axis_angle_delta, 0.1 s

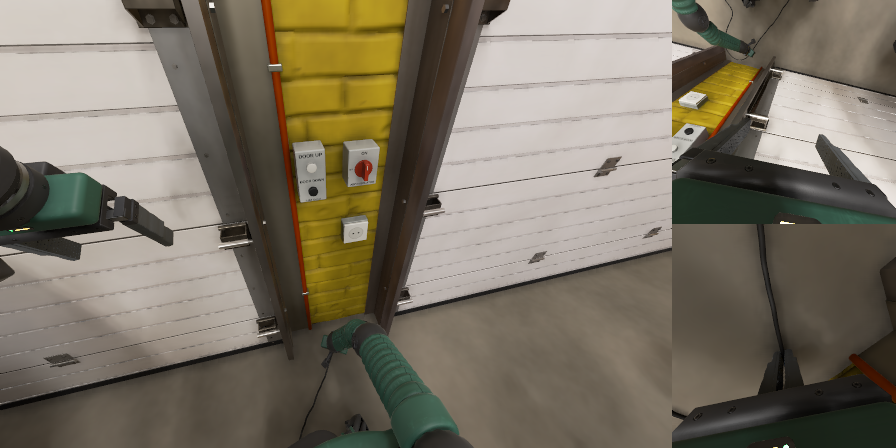R 558 -277 24, 31 -13 -94, 67 73 12, 6. L 479 109 942, 48 -13 -87, 26 97 0, 110. Base. Head -29 40. Camera 107 -41 1194, 67 -37 -65, -48 -88 0

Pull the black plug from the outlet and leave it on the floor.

right position: 0.8 2.0 0.3; rotation: 0.51 -0.50 0.69 2.2; gripper: 0.0
base: 0.0 0.0 0.0
